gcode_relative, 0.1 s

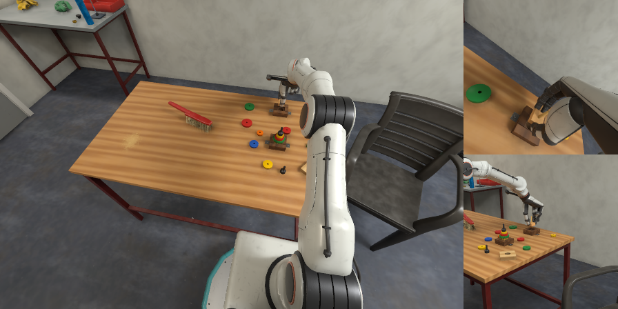R 911 75 76, 0 0 -100, 100 0 0, 31, tips 22 39 176, 33 92 178, 9 91 178, -14 60 80, -31 59 72. Base. Head 12 54. Camera 15 171 772, 57 12 -81, 20 -98 0

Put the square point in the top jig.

G91 G1 X0.0 Y0.0 Z0.0 A0.0 B0.0 C0.0 S16.3
